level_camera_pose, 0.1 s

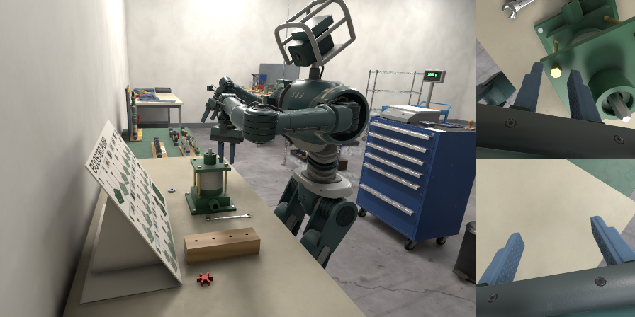R -145 269 1563, -44 87 23, 47 0 88, 79. L -29 332 1058, 0 100 0, -93 0 36, 30. Base. Camera 523, 1 29 96, 100 -4 0
R464567641456587523547500588079 L493583515500600500407500536030 B500500500

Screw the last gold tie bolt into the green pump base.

R464567641456586524547500588079 L493584515500600500407500536030
